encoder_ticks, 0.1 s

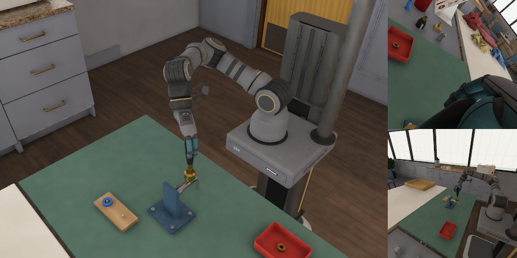R joints 82 71 112 106 -49 71 -26, 443 -11 224, 0 -1 -100, 54 84 -1, 35, tips 13 15 105, 20 63 105, 5 63 105. Torso joints 503. Base. Camera 943 516 899, -54 -55 -64, -72 70 0
2977,2852,3318,3256,1492,2853,1747,35,13,15,105,20,63,105,5,63,105,503,0,0,2048

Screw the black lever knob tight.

2809,2920,3303,3063,1558,3093,1390,32,13,18,105,20,60,105,5,60,105,503,0,0,2048
